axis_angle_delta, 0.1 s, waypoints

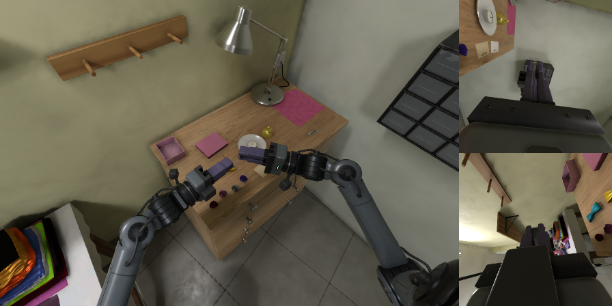R 490 -301 199, 78 63 -1, 0 0 -100, 13. L 486 -238 200, 7 -100 0, 0 0 100, 6. Base. Head -37 54. Camera 218 -44 722, 46 -35 -81, -60 -80 0

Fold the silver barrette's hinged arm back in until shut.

right position: 0.5 0.3 0.0; rotation: 0.00 -0.02 1.00 6.0; gripper: 0.0
left position: 0.1 -0.4 0.0; rotation: -0.01 -0.01 -1.00 6.8; gripper: 0.0
base: 0.0 0.0 0.0
head: 0.1 0.0
